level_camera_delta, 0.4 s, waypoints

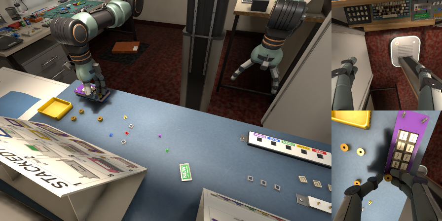R -272 423 469, 0 100 0, 13 0 99, 16, tips 0 -17 145, 12 16 146, -12 16 146. L 322 409 500, 0 100 1, -87 -1 49, 126, tips 0 75 145, 12 -74 147, -12 -74 147. Base. Camera 471, -2 75 67, 100 3 0

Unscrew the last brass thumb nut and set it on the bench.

R500500500500500500484t500507498i500495500m500496499 L500500500 B500500500
